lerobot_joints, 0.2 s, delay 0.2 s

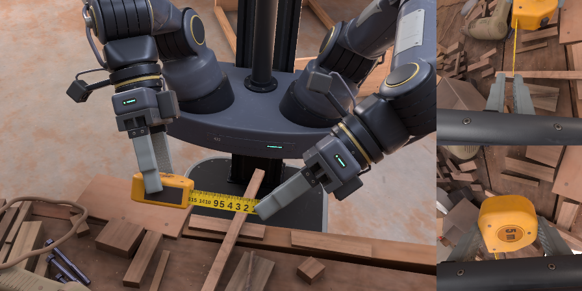R joints 7 38 42 68 -41 54 -64, 651 -74 934, 53 34 -78, -83 0 -56, 70. L joints -3 42 5 54 28 59 66, 684 73 943, 39 -72 -57, -83 0 -56, 10. Torso joints 299. Camera 1153 89 1408, -77 -13 -62, -18 98 2
{"right_j1.pos": 6.9, "right_j2.pos": 37.9, "right_j3.pos": 41.6, "right_j4.pos": 68.2, "right_j5.pos": -41.0, "right_j6.pos": 53.9, "right_j7.pos": -64.3, "right_grip.pos": 63, "left_j1.pos": -2.8, "left_j2.pos": 42.0, "left_j3.pos": 4.5, "left_j4.pos": 53.9, "left_j5.pos": 27.5, "left_j6.pos": 58.7, "left_j7.pos": 66.4, "left_grip.pos": 9, "t1.pos": 299.0}

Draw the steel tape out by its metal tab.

{"right_j1.pos": 7.0, "right_j2.pos": 37.8, "right_j3.pos": 41.7, "right_j4.pos": 68.3, "right_j5.pos": -40.9, "right_j6.pos": 53.7, "right_j7.pos": -64.2, "right_grip.pos": 54, "left_j1.pos": 4.5, "left_j2.pos": 41.4, "left_j3.pos": 4.9, "left_j4.pos": 50.5, "left_j5.pos": 28.8, "left_j6.pos": 65.5, "left_j7.pos": 62.0, "left_grip.pos": 0, "t1.pos": 299.0}
